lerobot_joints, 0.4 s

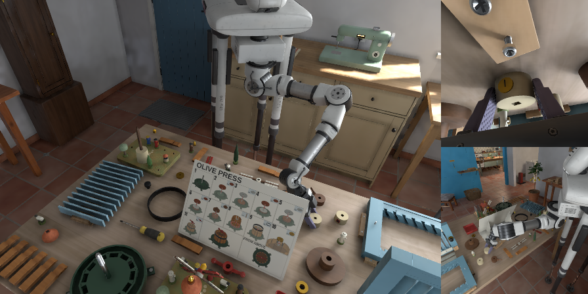R joints -49 101 124 108 122 73 49, 754 142 19, 29 49 -82, -86 50 -1, 53. Torso joints 684. Base. Camera 1385 -336 972, -76 11 -64, 13 99 2
{"j1.pos": -49.4, "j2.pos": 101.0, "j3.pos": 124.4, "j4.pos": 108.5, "j5.pos": 122.5, "j6.pos": 73.4, "j7.pos": 49.5, "grip.pos": 48, "t1.pos": 683.7, "forward.pos": 0.0, "left.pos": 0.0, "turn_left.pos": 0.0}

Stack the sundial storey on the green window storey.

{"j1.pos": -51.3, "j2.pos": 103.4, "j3.pos": 121.6, "j4.pos": 109.5, "j5.pos": 118.0, "j6.pos": 72.5, "j7.pos": 52.7, "grip.pos": 42, "t1.pos": 683.8, "forward.pos": 0.0, "left.pos": 0.0, "turn_left.pos": 0.0}
